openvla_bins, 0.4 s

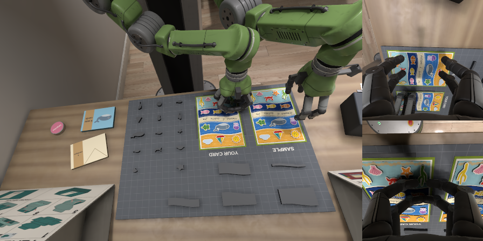R 180 -46 683, 15 56 81, 99 -10 -11, 12, tips 19 -14 130, 18 14 130, -18 6 130, -18 -5 129. L 352 -54 580, 15 46 88, 3 88 -47, 76, tips 18 46 147, 18 -46 147, -18 -46 147, -18 46 147. Base. Camera 1415, -15 -46 -88

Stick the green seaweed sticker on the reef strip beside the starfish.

128 128 127 128 128 127 29 128 122 130 130 137 132 128 134 131 128 122 131 128 128 128 128 128 128 154 128 128 128 128 128 128 128 128 128 128 128 128 128 128 128
